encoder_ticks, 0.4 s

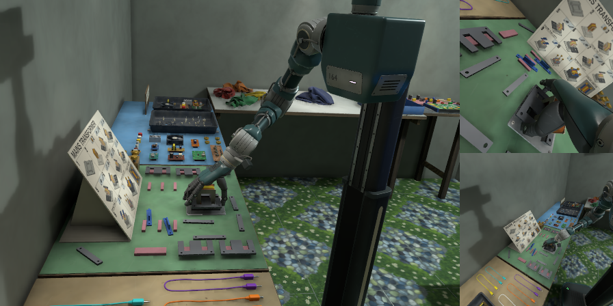R joints -13 41 -30 113 -6 -59 62, 371 -216 34, -2 -2 -100, 98 -22 -1, 96, tips 22 7 125, 23 125 115, 3 111 123, -14 125 114, -31 108 100. Torso joints 870. Base. Camera 897 803 644, -47 -81 -35, -88 48 7
1897,2520,1710,3331,1977,1374,2753,96,22,7,125,23,125,115,3,111,123,-14,125,114,-31,108,100,870,0,0,2048

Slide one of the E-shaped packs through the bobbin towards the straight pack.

1882,2536,1721,3335,1983,1387,2758,80,20,25,124,23,124,115,4,94,125,-14,125,114,-31,108,100,870,0,0,2048
